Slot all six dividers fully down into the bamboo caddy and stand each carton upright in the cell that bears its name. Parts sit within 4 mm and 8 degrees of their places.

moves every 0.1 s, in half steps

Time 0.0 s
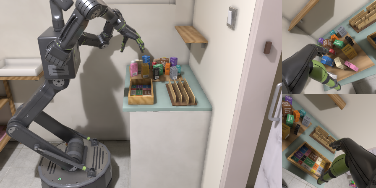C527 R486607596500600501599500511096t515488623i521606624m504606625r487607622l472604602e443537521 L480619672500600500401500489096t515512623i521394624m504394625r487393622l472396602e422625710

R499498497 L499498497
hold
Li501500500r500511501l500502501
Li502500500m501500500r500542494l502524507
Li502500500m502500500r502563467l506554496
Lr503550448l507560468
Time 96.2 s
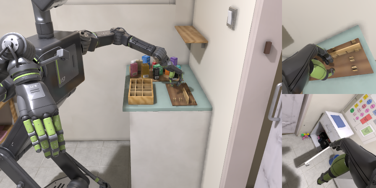C527 R446592366500600500560500420096t515488623i521606624m504606625r487607622l472604602e372586362 L552657582500600501405500469015t515468624i523438626m506438625r490460566l479461560e462591612

L566506478500536500500
L564512479501536498500
L551516486501528498500
L539516492501520498500
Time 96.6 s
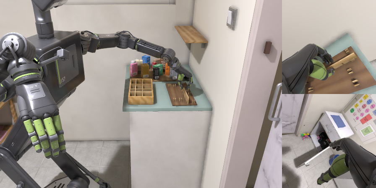C527 R447592366500600500560500420096t515488623i521606624m504606625r487607622l472604602e372586362 L565660578500600502400500492015t515468624i523438626m506437625r490460566l479461560e470595606

L520508496
hold
L497498501500500500500
hold
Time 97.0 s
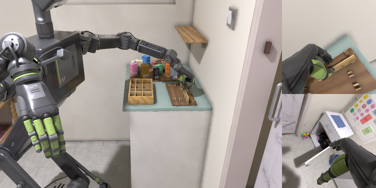C527 R446592366500600500560500420096t515488623i521606624m504606625r487607622l472604602e372586362 L566661578500600502400500495015t515468624i523438626m506437625r490460566l479461560e472596604

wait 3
L497498501
hold
L497498501
hold
L497498501
hold
L498504499
L499518497497500501500
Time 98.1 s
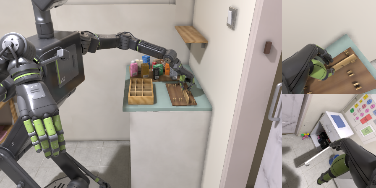C527 R447592366500600500560500420096t515488623i521606624m504606625r487607622l472604602e372586362 L566662578500600502400500495015t515468624i523438626m506437625r490460566l479461560e472596605

L499528497
L499532497499500502500e511504491
L499524497e506502494
L498510499
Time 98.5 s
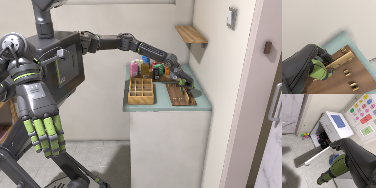C527 R447592366500600500560500420096t515488623i521606624m504606625r487607622l472604602e372586362 L566668577499600501400499495015t515468624i523438626m506437625r490460566l479461560e473598603

hold
hold
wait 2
Lt500493500i498506500m498507500
Li498508499m498508500
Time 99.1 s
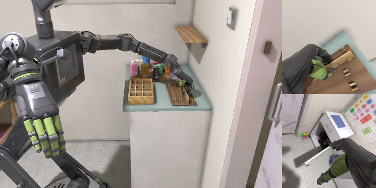C527 R447592366500600500560500420096t515488623i521606624m504606625r487607622l472604602e372586362 L566669578499600501400499495013t515467624i523439626m506439625r490460566l479461560e473598603

Li498507500
hold
Lt500498500
Lt500496499i500502499m500502500
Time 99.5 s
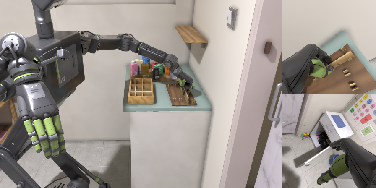C527 R447592366500600500560500420096t515488623i521606624m504606625r487607622l472604602e372586362 L566669578499600501400499495002t515462625i521445626m504445625r490460566l479461560e473598603

Lt500495499
Lt500494499m499503500
Lt500493498i500502498m499503499
Li500503498
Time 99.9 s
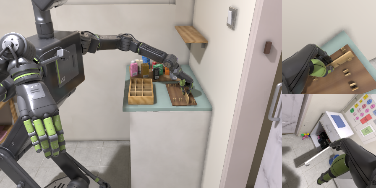C527 R447592366500600500560500420096t515488623i521606624m504606625r487607622l472604602e372586362 L566669578499600501400499495001t515461625i521445625m503445626r490460566l479461560e473598603

Lt500493497i500504498m501504497
Li500504499m502504497
L498494499
L498478499
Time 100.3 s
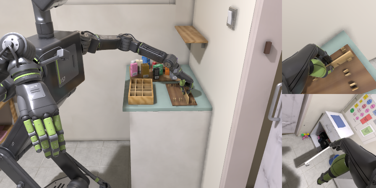C527 R447592366500600500560500420096t515488623i521606624m504606625r487607622l472604602e372586362 L566669578499600501400499495000t515461624i521446625m505446625r490460566l479461560e473598603

L499460497
L493456489500490500500
L485460480500478500500
L468468487500470500500
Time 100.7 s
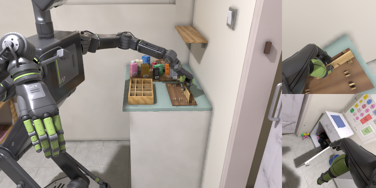C527 R447592366500600500560500420096t515488623i521606624m504606625r487607622l472604602e372586362 L565660575499600501401499487000t515461624i521445625m505446625r490460566l479461560e472595604

L451474502502464501500
L432480519502460501500
L422484533503460499500
L415488541502462501500
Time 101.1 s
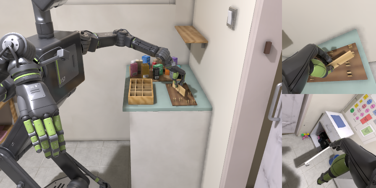C527 R447593366500600500560500420096t515488623i521606624m504606625r487607622l472604602e372586362 L552656579500600502409500460000t515461624i521445625m505446625r490460566l479461560e465592610

L411490546502462501500
L408492549502460501500
L408492549502460501500
L408492547501462503500
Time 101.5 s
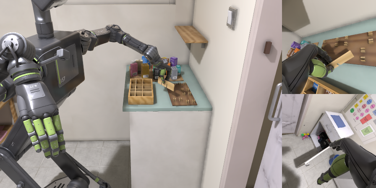C527 R446592366500600500560500420096t515488623i521606624m504606625r487607622l472604602e372586362 L533654589500600502424502435000t515461624i521445625m505446625r490460566l479461560e453587617

L408492549501462503500
L409492550501460503500
L412492549501460503500
L418494544501460503500e452476511
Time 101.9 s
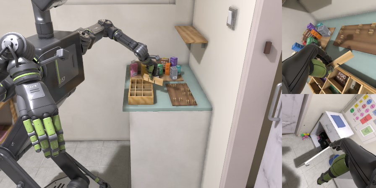C527 R446592366500600500560500420096t515488623i521606624m504606625r487607622l472604602e372586362 L516652598499600503443502418000t515461624i521445625m505446625r490460566l479461560e441580621

L427496541501462503500e457488509
L439498537501462503500e469490504
L451500532501462503500
L464504526501462504500
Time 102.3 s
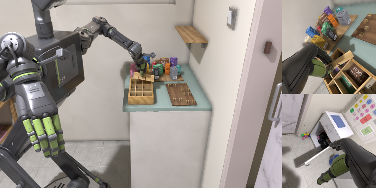C527 R446592366500600500560500420096t515488623i521606624m504606625r487607622l472604602e372586362 L501652607498600504469503405000t515461624i521445625m505446625r490460566l479461560e434577622

L474506521501462503500
L487506513501468503500
L496504507501478503500
hold
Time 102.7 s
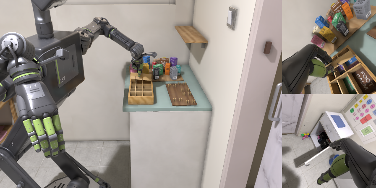C527 R446592366500600500560500420096t515488623i521606624m504606625r487607622l472604602e372586362 L496653611495600503495503400000t515461624i521445625m505446625r490460566l479461560e436578622

L500500500500496500500
hold
hold
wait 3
L503500499
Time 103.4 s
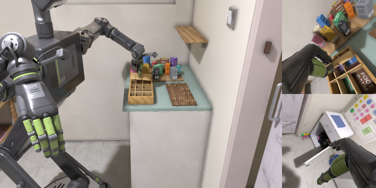C527 R446592366500600500560500420096t515488623i521606624m504606625r487607622l472604602e372586362 L496653611495600503497503400000t515461624i521445625m505446625r490460566l479461560e436578622

hold
hold
hold
L500508500499502497500
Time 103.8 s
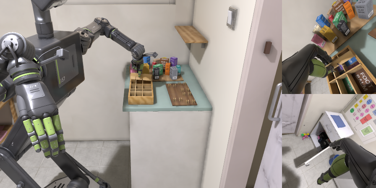C527 R446592366500600500560500420096t515488623i521606624m504606625r487607622l472604602e372586362 L496654611495600503497503400000t515461624i521445625m505446625r490460566l479461560e437579622

L497518501497502495500
L497518501497500495500
L500512500
L504508501
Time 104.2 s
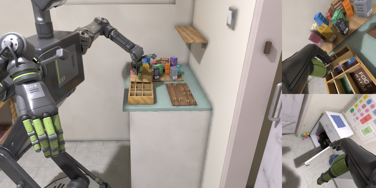C527 R446592366500600500560500420096t515488623i521606624m504606625r487607622l472604602e372586362 L496657612498600502497502400000t515461624i521445625m505446625r490460566l479461560e436578622

L504510499
L503514499501500498500
L498518499499500496500
L496524501500500494500
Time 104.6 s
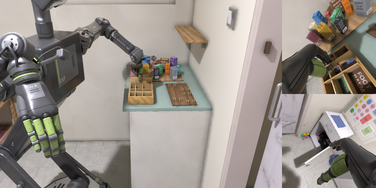C527 R446592366500600500560500420096t515488623i521606624m504606625r487607622l472604602e372586362 L496661612500600502497502400000t515461624i521445625m505446625r490460566l479461560e437579622

L496530499500500494500
L498532499500500494500
L498530499
L500522500501500498500
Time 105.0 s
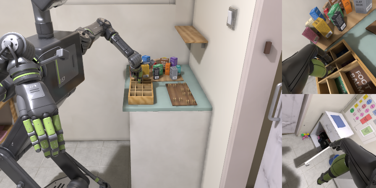C527 R446592366500600500560500420096t515488623i521606624m504606625r487607622l472604602e372586362 L496668612503600502497502400000t515461624i521445625m505446625r490460566l479461560e439580622

L500512500
L500504500
hold
hold
Lt499500500i499500500m499500500
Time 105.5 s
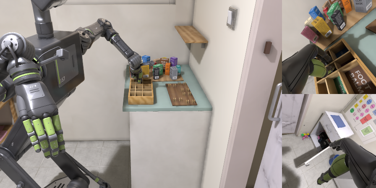C527 R446592366500600500560500420096t515488623i521606624m504606625r487607622l472604602e372586362 L496669612504600502497502400000t515461624i521445625m505446625r490460566l479461560e440580621

Lt500501500i500501500m500501500
Lt500502500i500498500m500498500
Lt500503500i500496500m500496500
Lt500503500
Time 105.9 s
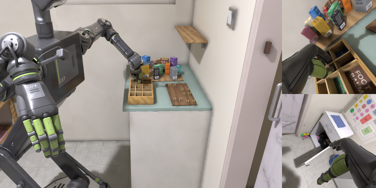C527 R446592366500600500560500420096t515488623i521606624m504606625r487607622l472604602e372586362 L496669612504600502497502400004t515463624i521444625m504444625r490460566l479461560e440580621

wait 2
Lt500503500
hold
Lt500504500
L501490498
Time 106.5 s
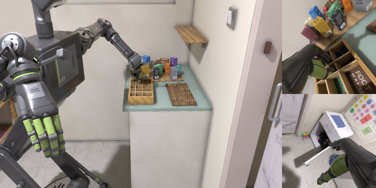C527 R446592366500600500560500420096t515488623i521606624m504606625r487607622l472604602e372586362 L496669612504600502497502400008t515464623i521441625m504442625r490460566l479461560e439580621

L501476496
L501458498t500503501
L500446500t500500501i501499500m501499500
L500440500i502499500m502498500
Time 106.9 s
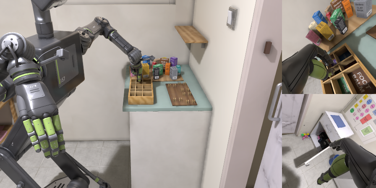C527 R446592366500600500560500420096t515488623i521606624m504606625r487607622l472604602e372586362 L496659612504600502497502400012t515468625i522441625m505441625r490460566l479461560e436578622

L498440499t500499500i502499500
L500446500
L500454500
L500468500
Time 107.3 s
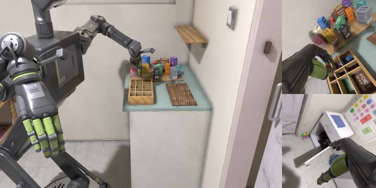C527 R446592366500600500560500420096t515488623i521606624m504606625r487607622l472604602e372586362 L496649612504600502497502400012t515467624i523440625m506440625r490460566l479461560e432575622

hold
hold
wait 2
L501498498
B499505503
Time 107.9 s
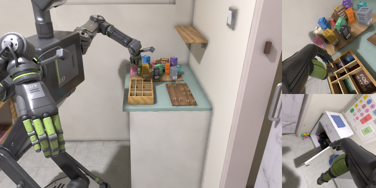C527 R446592366500600500560500420096t515488623i521606624m504606625r487607622l472604602e372586362 L496648612504600502497502400012t515467624i523440625m506440625r490460566l479461560e431575622

B498515508
B496526515
B495535520
B493544525
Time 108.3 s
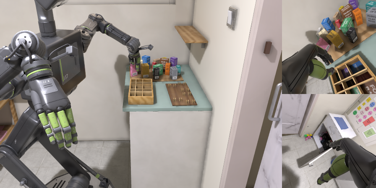C527 R452593377500600501563501422096t515488623i521606624m504606625r487607622l472604602e379585370 L492648624504600502501502400012t515467624i523440625m506440625r490460566l479461560e427575633

B492551529
B491556532
B490559534
B490560535
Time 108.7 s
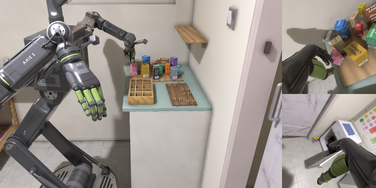C527 R465593407500600500570500429096t515488623i521606624m504606625r487607622l472604602e392586393 L482648657503600502510502401012t515467624i523440625m506440625r490460566l479461560e416575659

L499500502 B490559535
B490557533
B491553531
B493548528
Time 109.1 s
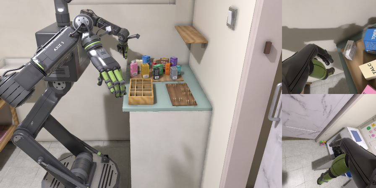C527 R475592440500600500577500436096t515488623i521606624m504606625r487607622l472604602e404586418 L467648690503600502520502402012t515467624i523440625m506440625r490460566l479461560e401575685

B494540523
B495531517
B497520512
B499510506
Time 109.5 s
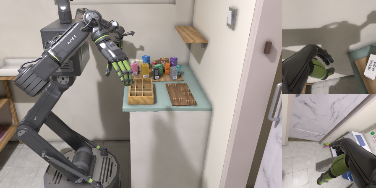C527 R480592458500600500580500440096t515488623i521606624m504606625r487607622l472604602e410586432 L457648708503600502526501403012t515467624i523440625m506440625r490460566l479461560e392575699

hold
hold
hold
hold
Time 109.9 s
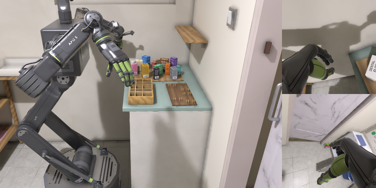C527 R480593458500600500580500440096t515488623i521606624m504606625r487607622l472604602e410586433 L457648707503600503526502403012t515467624i523440625m506440625r490460566l479461560e391575700

hold
hold
hold
hold
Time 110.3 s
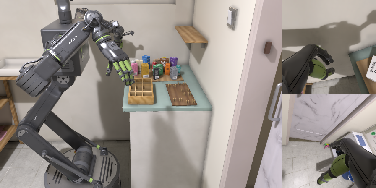C527 R480592459500600500580500440096t515488623i521606624m504606625r487607622l472604602e410586433 L457648708503600503526502403012t515467624i523440625m506440625r490460566l479461560e391575700

L517492493500508500500t500502500i500497500m500497500
L539488486500516500500t500510500i500489500m500490500
L567488476499526502500t500510500
L590492471499534502500
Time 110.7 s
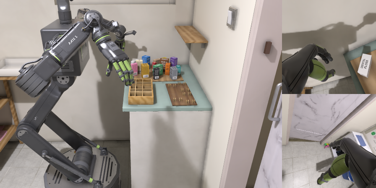C527 R480592458500600500580500441096t515488623i521606624m504606625r487607622l472604602e410586433 L462646706503600502518502402024t515472625i523433625m506433625r490460566l479461560e396577701

L602496467499536502500
L603498463497538501500
L603498463497538501500
L603498463500538500500
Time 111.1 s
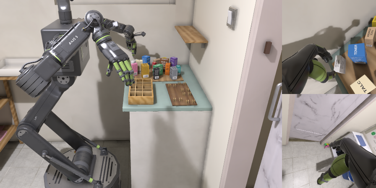C527 R480592458500600500580500441096t515488623i521606624m504606625r487607622l472604602e410586433 L486646697501600500487500401032t515477624i523429625m506430625r490460566l479461560e412585701

L603498465500538500500
L601498464500538500500
L598502465500538500500e569518483
L592508470500538500500
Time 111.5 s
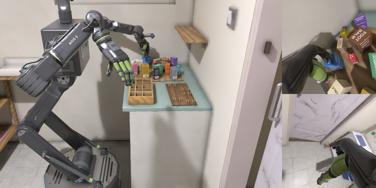C527 R480592458500600500580500440096t515488623i521606624m504606625r487607622l472604602e410586433 L508646689500600500459500409033t515477624i523429625m506430625r490460566l479461560e427591698

L580518476500538500500
L565530484500536500500
L540538494500528500500
L518536504500520500500
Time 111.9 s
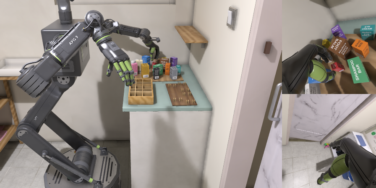C527 R480593458500600500580500441096t515488623i521606624m504606625r487607622l472604602e410586433 L523652685499600500438499422033t515477624i523429625m506430625r490460566l479461560e436595695

L504522506
hold
hold
hold
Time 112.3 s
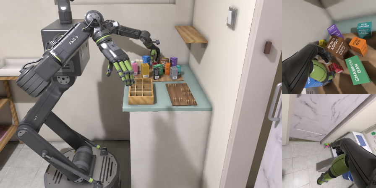C527 R480592458500600500580500441096t515488623i521606624m504606625r487607622l472604602e410586433 L524655686499600500434499425033t515477624i523429625m506430625r490460566l479461560e436595695

hold
hold
L496498501
hold
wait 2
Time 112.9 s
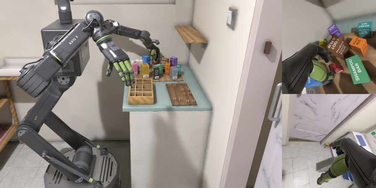C527 R480592458500600500580500441096t515488623i521606624m504606625r487607622l472604602e410586433 L523655686499600500434499425033t515477624i523429625m506430625r490460566l479461560e435595695

L497510501
L497522503501500498500
L499526504
L499524502
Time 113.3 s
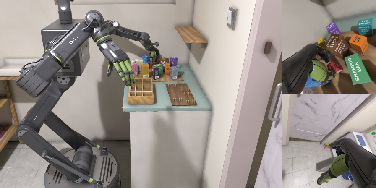C527 R480592458500600500580500441096t515488623i521606624m504606625r487607622l472604602e410586433 L523659686499600500434500425033t515477624i523429625m506430625r490460566l479461560e435596695

L498514499500498500500
hold
hold
Lt501492500i498508500m498507500
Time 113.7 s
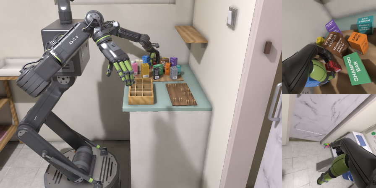C527 R480592458500600500580500441096t515488623i521606624m504606625r487607622l472604602e410586433 L523661686499600500435500424033t515477624i523429625m506430625r490460566l479461560e435597694

Li498509500m498508500
Lt501493500
hold
Lt500496500i499502500m500502500
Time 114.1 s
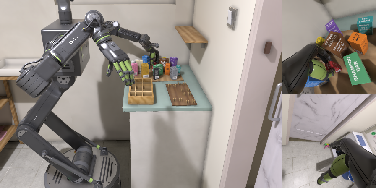C527 R480592458500600500580500441096t515488623i521606624m504606625r487607622l472604602e410586433 L523661686499600500435500424019t516471625i521437625m504437625r490460566l479461560e435597694

Lt500495499i499503500m499503500
Lt500493499i499504500m499504500
Lt500492498i500505499m499505500
Lt500491497i500506498m500505498
